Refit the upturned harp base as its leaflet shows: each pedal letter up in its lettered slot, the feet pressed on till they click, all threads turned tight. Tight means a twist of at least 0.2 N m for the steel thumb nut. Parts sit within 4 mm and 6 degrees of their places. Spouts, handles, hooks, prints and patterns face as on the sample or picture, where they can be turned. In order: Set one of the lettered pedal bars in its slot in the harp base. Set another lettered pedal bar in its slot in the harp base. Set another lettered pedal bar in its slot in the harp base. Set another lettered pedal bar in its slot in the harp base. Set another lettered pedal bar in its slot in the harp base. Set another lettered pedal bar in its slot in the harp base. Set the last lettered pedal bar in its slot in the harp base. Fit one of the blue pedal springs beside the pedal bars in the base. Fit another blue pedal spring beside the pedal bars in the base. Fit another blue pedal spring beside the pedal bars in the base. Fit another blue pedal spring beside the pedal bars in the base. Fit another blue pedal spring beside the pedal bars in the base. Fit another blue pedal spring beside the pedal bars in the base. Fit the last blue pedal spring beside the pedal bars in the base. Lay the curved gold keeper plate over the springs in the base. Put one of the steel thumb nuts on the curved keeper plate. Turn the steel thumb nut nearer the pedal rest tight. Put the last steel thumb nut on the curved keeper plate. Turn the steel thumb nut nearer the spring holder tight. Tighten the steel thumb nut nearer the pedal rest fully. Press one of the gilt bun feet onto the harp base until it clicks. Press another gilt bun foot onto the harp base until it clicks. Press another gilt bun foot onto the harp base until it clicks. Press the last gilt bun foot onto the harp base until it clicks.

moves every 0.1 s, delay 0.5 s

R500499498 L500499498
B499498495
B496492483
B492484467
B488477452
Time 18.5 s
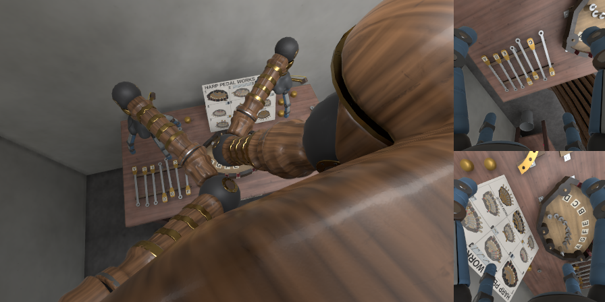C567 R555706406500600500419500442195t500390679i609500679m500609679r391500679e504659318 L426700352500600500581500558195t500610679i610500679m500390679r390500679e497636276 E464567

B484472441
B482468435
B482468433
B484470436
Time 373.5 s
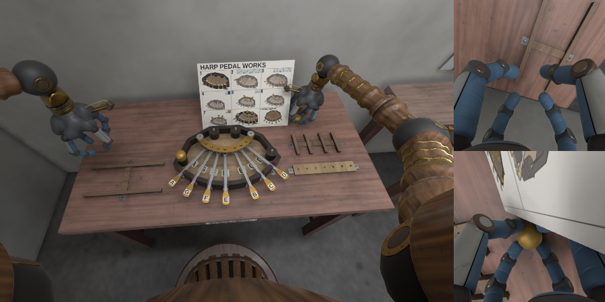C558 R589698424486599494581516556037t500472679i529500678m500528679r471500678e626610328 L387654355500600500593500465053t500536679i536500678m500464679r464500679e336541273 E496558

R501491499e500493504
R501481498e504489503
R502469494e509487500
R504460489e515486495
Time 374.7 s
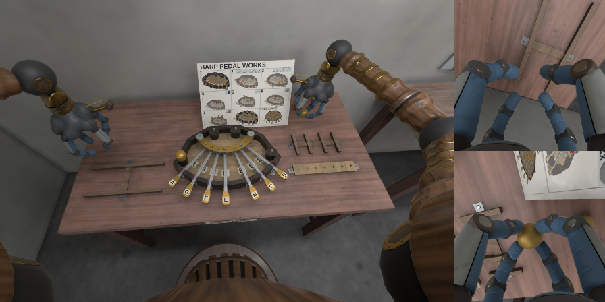C558 R590678415486599494581515557035t500473678i528500678m500527678r472500678e638603322 L387654355500600500593500465053t500536679i536500678m500464679r464500679e336541273 E496558

R449495489e478503518
R449495489500499501500e476503519
R449495490e475502519
R449495490500499500500e472502520
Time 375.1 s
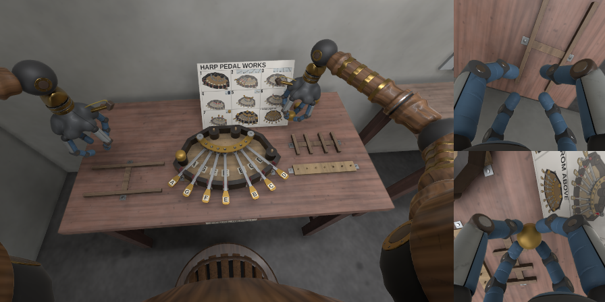C558 R570674407487599493580515558035t500473678i528500678m500527678r472500678e636604323 L387654355500600500593500465053t500536679i536500678m500464679r464500679e336541274 E496558

R449496490500498500500e471501520
R449496489e470501519
R450495489500499501500e469501518
R450495489e466501518
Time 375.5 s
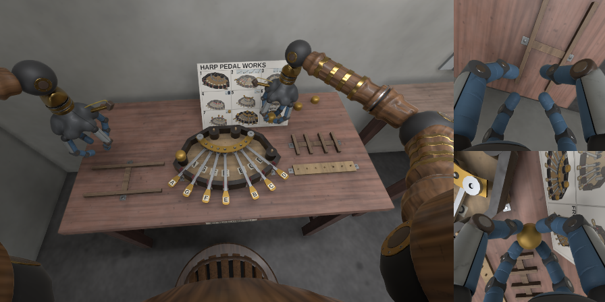C558 R547672403486599493579515559035t500473678i528500678m500527678r472500678e627605330 L387654355500600500594500465053t500536679i536500678m500464679r464500679e336541273 E496558

R449496490500499501500e464500518
R450497490e463500517
R452498490r513499494e463500515
R457501491500499501500e465501512
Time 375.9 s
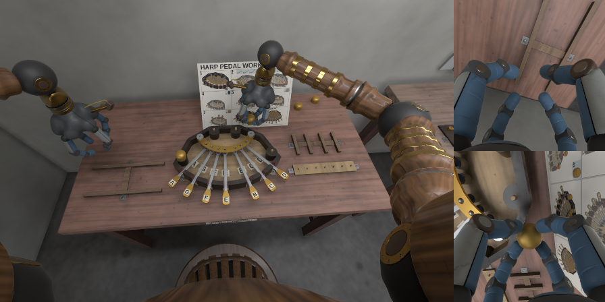C558 R525670399487599492578515561035t500473678i528500678m500527678r472500678e615605339 L387654355500600500594500465053t500536679i536500678m500464679r464500679e336541273 E496558

R471506493
R486509496
R496506498
hold
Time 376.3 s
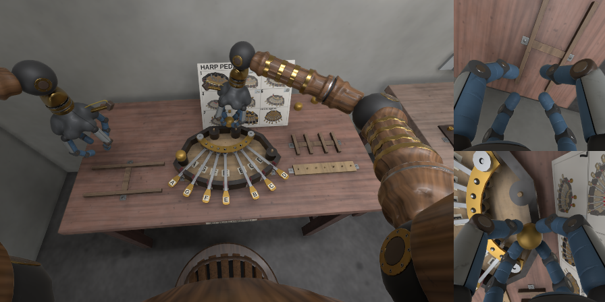C558 R502669395487599491577516561035t500473678i528500678m500527678r472500678e601605346 L387654355500600500594500465053t500536679i536500678m500464679r464500679e336541273 E496558

hold
hold
Rt500512494i483500492m500484493r517500492
R502500498t500520489i472500484m500473485r528500484
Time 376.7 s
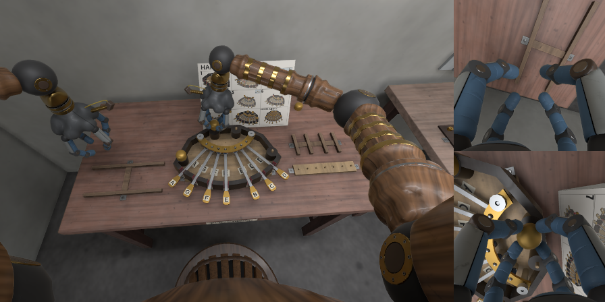C558 R488671392487599491577516562035t500473678i528500678m500527678r472500678e591606349 L387654355500600500594500465053t500536679i536500678m500464679r464500679e337541273 E496558

R503502497t500524486i466500479m500467480r534500479
R503503498
R502504499i466500479
R501505499
